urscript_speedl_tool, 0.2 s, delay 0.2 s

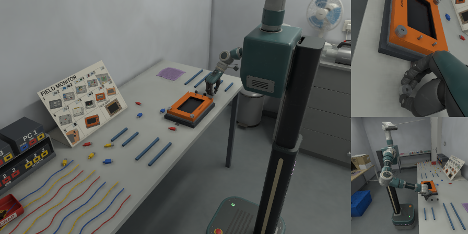R 212 882 1537, 0 100 0, -81 0 -58, 14, tips 15 32 124, 24 60 125, 7 61 125, -10 40 59, -21 40 53. Base. Camera 1715, -1 57 82, 100 2 0

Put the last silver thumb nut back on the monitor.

speedl(in_tool([-0.095, 0.103, -0.082, -0.01, 0.01, -1.60]), a=5)
rq_move(254)
set_thumb([0.000, 0.000, 0.000])
set_index([0.000, 0.000, 0.000])
set_middle([0.000, 0.000, 0.000])
set_ring([-0.005, 0.004, -0.003])
set_little([-0.001, 0.004, -0.008])
set_base([0.000, 0.000, 0.00])
